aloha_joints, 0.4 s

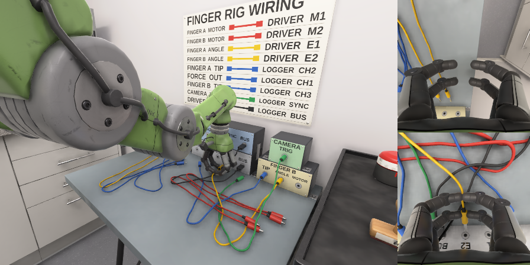R joints -15 27 22 49 138 122 63, 598 -59 16, 0 0 -100, 1 100 0, 0, tips 18 -8 131, 18 4 131, -18 11 129, -18 -10 129. L joints 16 -17 64 62 125 141 18, 465 311 60, 0 0 -100, 1 100 0, 21, tips 18 18 131, 18 -19 130, -18 -18 131, -18 18 131. Torso joints 726. Base. Camera 86 -402 370, 73 61 -32, 65 -76 1
[0.285, -0.292, 1.122, 1.083, 2.179, 2.469, 0.318, 0.17, 0.018, 0.018, 0.131, 0.018, -0.019, 0.130, -0.018, -0.018, 0.131, -0.018, 0.018, 0.131, -0.261, 0.473, 0.391, 0.853, 2.407, 2.130, 1.108, 0.00, 0.018, -0.008, 0.131, 0.018, 0.004, 0.131, -0.018, 0.011, 0.129, -0.018, -0.010, 0.129, 0.726, 0.000, 0.000, 0.000]

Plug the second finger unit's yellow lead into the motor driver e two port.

[0.285, -0.291, 1.122, 1.083, 2.179, 2.469, 0.318, 0.17, 0.018, 0.018, 0.131, 0.018, -0.018, 0.130, -0.018, -0.018, 0.131, -0.018, 0.018, 0.131, -0.253, 0.523, 0.363, 0.815, 2.421, 2.106, 1.114, 0.00, 0.019, 0.009, 0.117, 0.018, -0.021, 0.109, -0.018, -0.012, 0.112, -0.018, 0.014, 0.112, 0.726, 0.000, 0.000, 0.000]
